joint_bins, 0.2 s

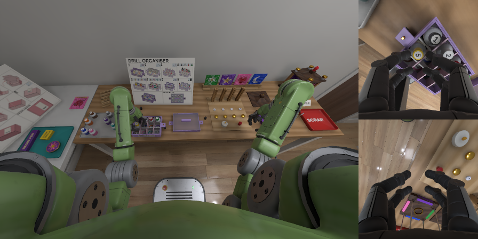R joints 35 -22 95 44 111 158 48, 408 -424 119, 0 0 -100, 88 48 0, 26, tips 18 -21 146, 18 21 147, -18 21 147, -18 -21 147. L joints 6 -24 73 68 69 -158 -163, 452 239 56, 1 0 -100, 71 -71 1, 28, tips 18 22 147, 18 -22 147, -18 -18 145, -18 17 145. Torso joints 653. Base. Camera 101 -2 685, 53 -1 -85, -2 -100 0

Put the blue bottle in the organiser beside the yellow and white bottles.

128 128 128 128 128 128 128 53 128 128 128 128 128 128 128 128 128 128 128 128 132 124 151 110 138 119 141 58 128 128 128 128 128 128 128 127 129 128 128 128 128 128 128 128
